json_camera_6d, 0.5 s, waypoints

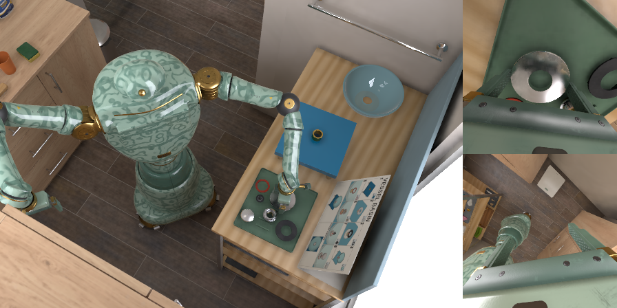R -630 200 1475, -2 42 91, -93 33 -17, 110. L 217 188 1887, -1 42 91, -18 89 -41, 110. Base. Camera 1808, 2 -42 -91
{"right": {"position": [-0.630, 0.200, 1.475], "rotation": [0.367, 0.848, -0.384, -0.930, 0.326, -0.169], "gripper": 0.110}, "left": {"position": [0.217, 0.188, 1.887], "rotation": [0.984, 0.164, -0.062, -0.175, 0.893, -0.415], "gripper": 0.110}, "base": [0.000, 0.000, 0.000]}

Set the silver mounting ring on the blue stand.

{"right": {"position": [-0.631, 0.200, 1.475], "rotation": [0.367, 0.847, -0.384, -0.930, 0.325, -0.171], "gripper": 0.110}, "left": {"position": [0.217, 0.188, 1.887], "rotation": [0.984, 0.166, -0.060, -0.176, 0.893, -0.414], "gripper": 0.095}, "base": [0.000, 0.000, 0.000]}
